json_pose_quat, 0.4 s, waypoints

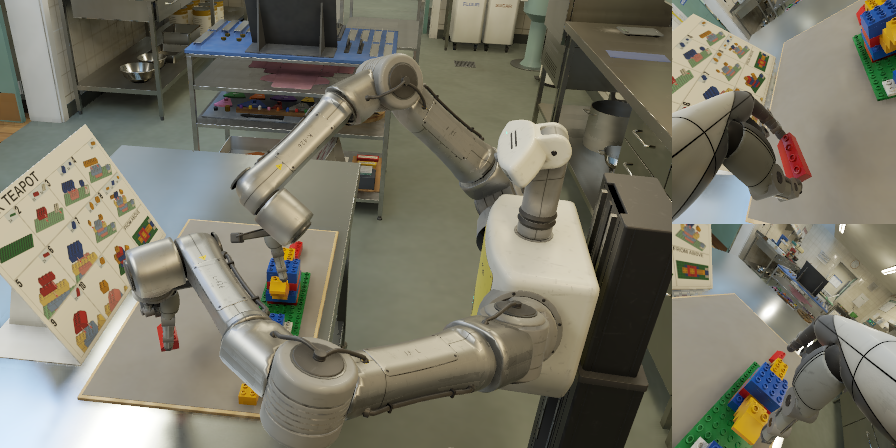R 536 -13 998, 4 -26 -96, 30 -92 26, 73, tips 9 -10 133, 16 112 134, 6 47 80, -11 43 71. L 684 205 949, 0 0 -100, -53 85 0, 39, tips 12 -12 134, 17 -86 135, 7 -48 68, -11 -46 60. Base. Camera 242 1046 1702, 14 -85 -50, -98 -18 3
{"right": {"position": [0.536, -0.013, 0.998], "rotation": [0.133, 0.979, 0.155, -0.002], "gripper": 0.073, "thumb": [0.009, -0.010, 0.133], "index": [0.016, 0.112, 0.134], "middle": [0.006, 0.047, 0.080], "ring": [-0.011, 0.043, 0.071]}, "left": {"position": [0.684, 0.205, 0.949], "rotation": [0.000, 0.274, -0.962, 0.001], "gripper": 0.039, "thumb": [0.012, -0.012, 0.134], "index": [0.017, -0.086, 0.135], "middle": [0.007, -0.048, 0.068], "ring": [-0.011, -0.046, 0.060]}, "base": [0.000, 0.000, 0.000]}

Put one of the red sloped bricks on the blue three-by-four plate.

{"right": {"position": [0.539, -0.018, 0.992], "rotation": [0.155, 0.986, 0.066, 0.010], "middle": [0.007, 0.047, 0.080]}, "left": {"position": [0.684, 0.204, 0.949], "gripper": 0.024, "thumb": [0.013, -0.029, 0.132], "index": [0.018, -0.068, 0.132]}}
